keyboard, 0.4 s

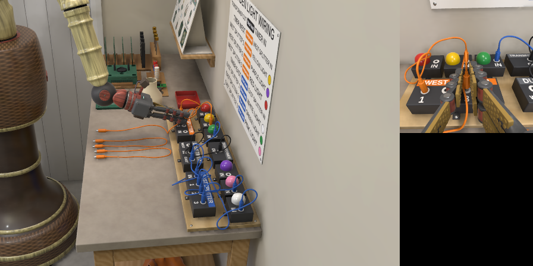R -26 747 1371, 93 33 14, 16 -2 -99, 11. Base. Camera 831, 2 51 86, 100 -5 0

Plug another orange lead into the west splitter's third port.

> a4 f10 w2 j1 x3
